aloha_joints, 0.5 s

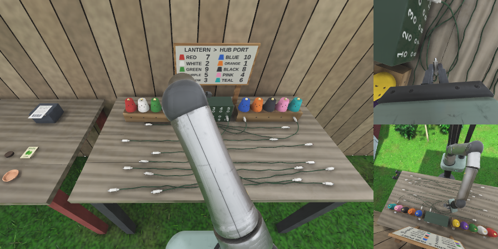R joints -35 46 -32 86 9 49 73, 635 90 93, 12 -25 -96, -91 -41 0, 12. Torso joints 491. Base. Head 0 46. Camera 13 150 704, 70 0 -72, 0 -100 0
[-0.615, 0.800, -0.558, 1.507, 0.152, 0.859, 1.269, 0.11, 0.491, 0.000, 0.000, 0.000, 0.000, 0.799]

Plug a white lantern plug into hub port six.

[-0.513, 0.752, -0.433, 1.542, 0.100, 0.744, 0.917, 0.00, 0.491, 0.000, 0.000, 0.000, 0.000, 0.799]
